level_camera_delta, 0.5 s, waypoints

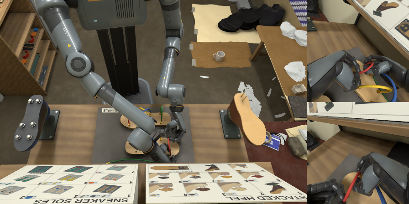R 107 951 263, 51 74 43, 30 32 -90, 7, tips 17 30 108, 25 63 109, 6 43 75, -13 40 67. L 96 930 323, -60 50 -63, -80 -37 47, 0, tips 16 -38 108, 24 -51 110, 6 -45 63, -14 -43 57. Base. Camera 998, 2 87 49, 100 -3 0

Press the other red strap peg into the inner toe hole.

R485489492496501506499t501500500i500500500m500500500r500500499 L499500500t502493497i499509494m500500500r500500500
